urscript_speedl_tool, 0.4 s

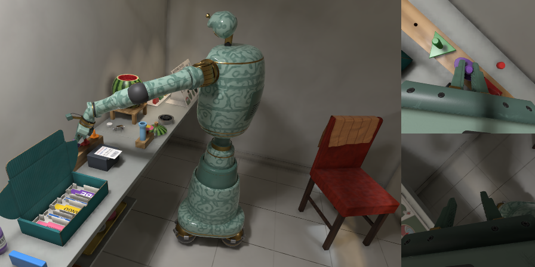R 146 784 1882, 36 86 37, 70 1 -71, 48. L -551 764 1124, -50 85 -14, -27 1 96, 14. Base. Camera 888, 5 50 87, 100 -10 0

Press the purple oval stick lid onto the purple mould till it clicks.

speedl(in_tool([0.000, 0.000, 0.000, 0.00, 0.00, 0.00]), a=5) # right
rq_move(143) # right
speedl(in_tool([0.078, 0.031, -0.166, 0.01, 0.00, -0.02]), a=5) # left
rq_move(254) # left
set_base([0.000, 0.000, 0.000])
